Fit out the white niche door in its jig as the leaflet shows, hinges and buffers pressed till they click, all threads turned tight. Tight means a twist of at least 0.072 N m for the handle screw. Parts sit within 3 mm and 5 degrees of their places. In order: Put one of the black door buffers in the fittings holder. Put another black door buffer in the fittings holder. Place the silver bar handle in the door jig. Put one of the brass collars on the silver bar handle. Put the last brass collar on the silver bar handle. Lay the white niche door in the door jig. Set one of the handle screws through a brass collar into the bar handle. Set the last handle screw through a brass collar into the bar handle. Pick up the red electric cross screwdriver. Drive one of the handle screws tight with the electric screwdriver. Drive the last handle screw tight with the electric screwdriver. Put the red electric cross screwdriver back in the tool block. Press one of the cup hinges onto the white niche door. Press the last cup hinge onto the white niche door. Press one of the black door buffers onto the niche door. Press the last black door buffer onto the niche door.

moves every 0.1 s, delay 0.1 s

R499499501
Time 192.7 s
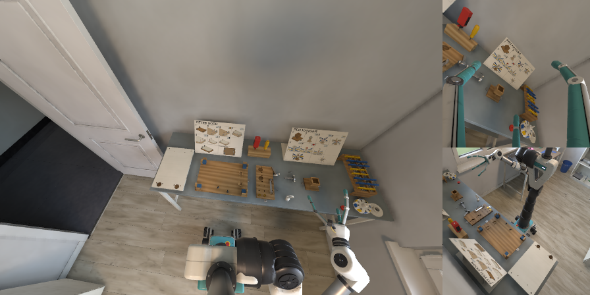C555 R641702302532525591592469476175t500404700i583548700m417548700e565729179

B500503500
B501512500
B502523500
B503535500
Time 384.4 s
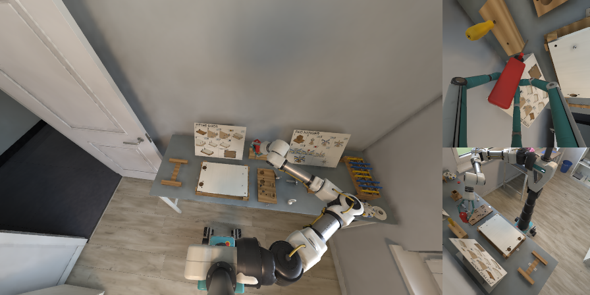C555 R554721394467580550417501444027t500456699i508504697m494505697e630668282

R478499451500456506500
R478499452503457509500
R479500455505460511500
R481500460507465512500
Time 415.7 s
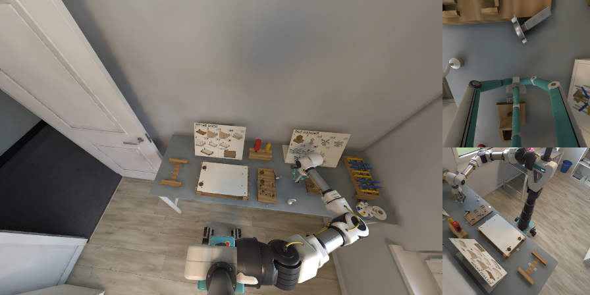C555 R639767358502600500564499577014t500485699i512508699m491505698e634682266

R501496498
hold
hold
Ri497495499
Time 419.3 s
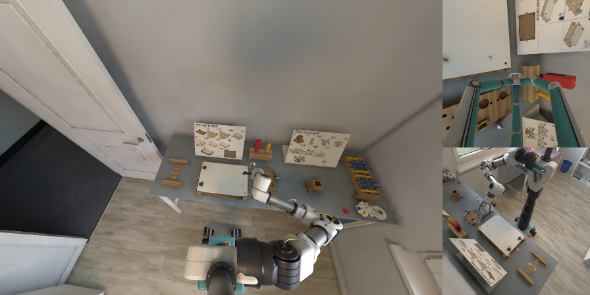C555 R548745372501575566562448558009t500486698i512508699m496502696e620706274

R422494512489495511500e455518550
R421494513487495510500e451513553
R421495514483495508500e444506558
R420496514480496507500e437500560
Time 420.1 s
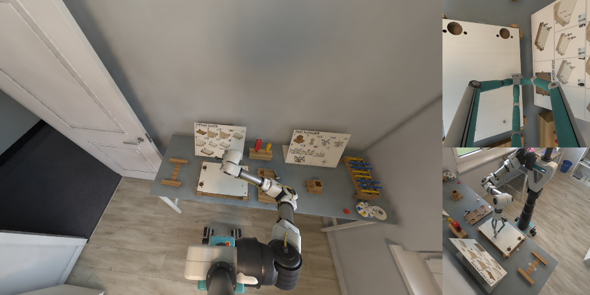C555 R496745380483595526562489578009t500486698i512508699m496502696e579708312

R438500510478497501500
R450502507485498501500
R464505504492499501500
R476506502
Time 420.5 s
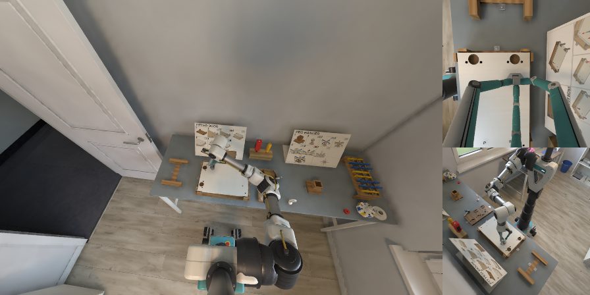C556 R479747381481598505560507580009t500486698i512508699m496502696e559702321

R486504501499500500500
hold
hold
R499499499
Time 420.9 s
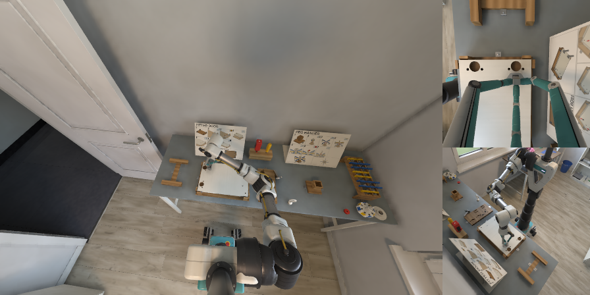C555 R475748382481598504560508580009t500486698i512508699m496502696e556702321

hold
hold
R491500500500500499500e494495503
R483501501501499498500
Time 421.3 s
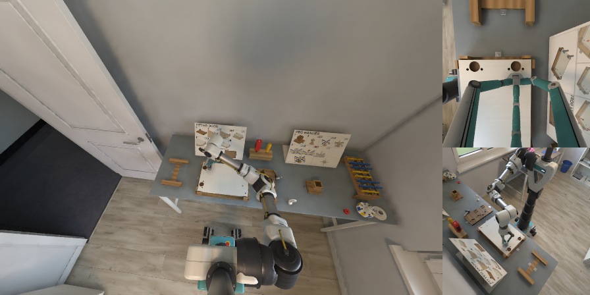C555 R475748382482598504560508580009t500486698i512508699m496502696e555702322

R474501501501499496500
R471502502502499495500
R475504501502499496500
R483506501
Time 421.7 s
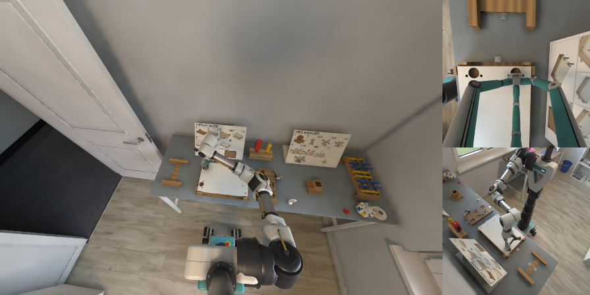C555 R467749383486599505559504580009t500486698i512508699m496502696e547699324

R491506500
R496505499
R497504499
R497502499
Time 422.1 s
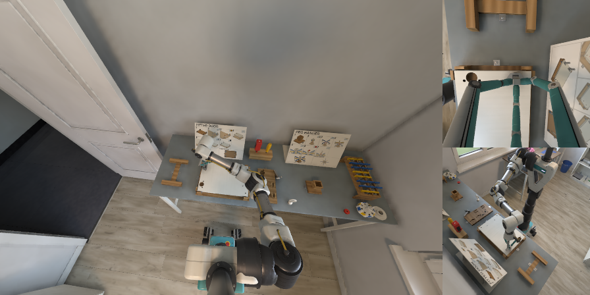C555 R465751383487599506559503581009t500486698i512508699m496502696e545699323

R497501499
R497501499500500501500
R499501499500500502500
R502500499501500504500
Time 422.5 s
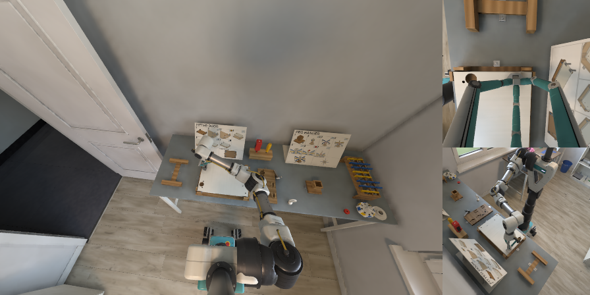C555 R464752383486599506559504581009t500486698i512508699m496502696e545700323

R503500498501500504500
R504500498501500505500
R504501498500500505500
R504502499500500505500
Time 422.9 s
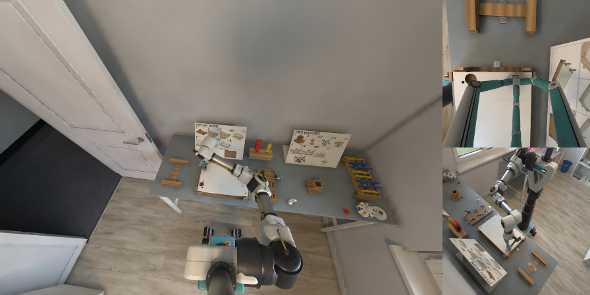C555 R465752383480598507559506581009t500486698i512508699m496502696e549703322

R503504498
R502505499501500502500
R500503499
hold
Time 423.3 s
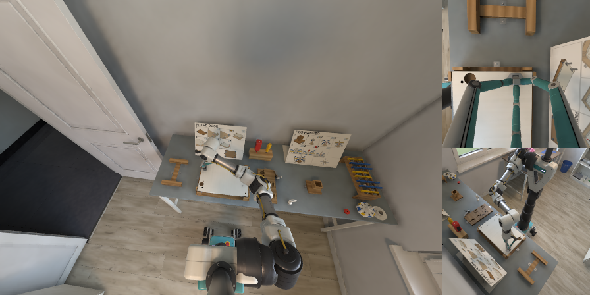C555 R466754383477597507558508581009t500486698i512508699m496502696e551705320

hold
hold
R499501499499500499500t500503499i496494498
R497502499499500497500t500501500i500500501
R494503500498500493500t500499500i501501500m499501500
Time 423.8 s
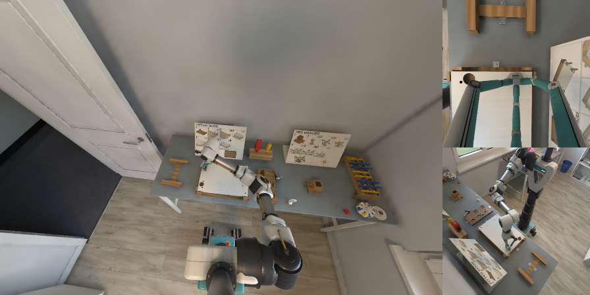C555 R466755383478597507558508581010t500485698i513508699m496502696e550704321

R491505500497500489500t500498500i501501500m498501500
R490505501495501486500
R489506501495501484500
R491508501496501487500
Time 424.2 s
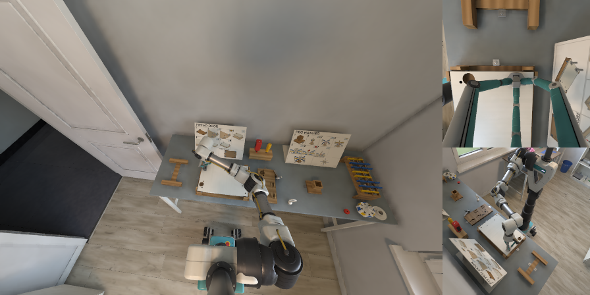C555 R464757383492600502560504580014t500483698i514509699m494504696e539699323

R494513500498500491500
R497519499
R498523499
R498521499m503498499e496504497
